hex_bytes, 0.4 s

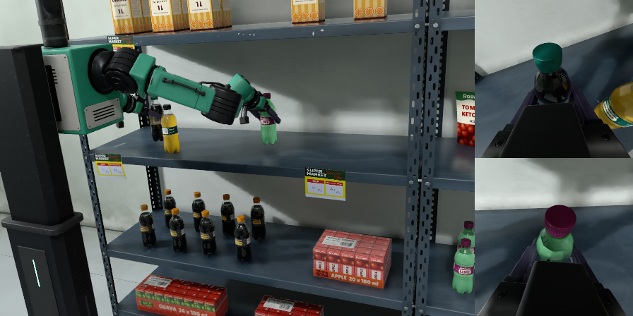R 85 384 1612, 44 65 62, 82 0 -57, 56. L -331 382 1766, 62 53 58, 68 0 -73, 56. Camera 1348, -2 31 95, 100 8 0

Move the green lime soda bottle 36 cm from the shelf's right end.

7E69067DB80080080058B77E83473A8008008005C9
